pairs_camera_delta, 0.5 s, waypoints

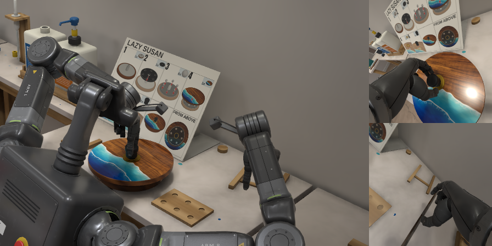R 177 141 1447, -8 89 46, 47 -37 80, 47, tips 15 4 123, 15 89 124, 6 43 74, -10 40 66, -22 39 60. L -153 68 1616, -6 89 45, -3 44 -90, 43, tips 15 -18 124, 24 -75 125, 6 -76 125, -10 -40 66, -22 -39 59. Camera 890, 7 -89 -45

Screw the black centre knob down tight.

R: position x=+0 y=+1 z=+1 rotation rx=+0.0 ry=+0.0 rz=+0.1 grip=-1 thumb thumb_x=-1 thumb_y=+0 thumb_z=+0 index index_x=+0 index_y=+0 index_z=+0 middle middle_x=+0 middle_y=+0 middle_z=+1 ring ring_x=+0 ring_y=+0 ring_z=+0 little little_x=+1 little_y=+0 little_z=-1 | L: position x=+2 y=+0 z=+0 rotation rx=+3.4 ry=-40.8 rz=-20.2 grip=-1 thumb thumb_x=+0 thumb_y=+1 thumb_z=+0 index index_x=+0 index_y=+0 index_z=+0 middle middle_x=+0 middle_y=+1 middle_z=+0 ring ring_x=+0 ring_y=+0 ring_z=+0 little little_x=+0 little_y=+0 little_z=+0
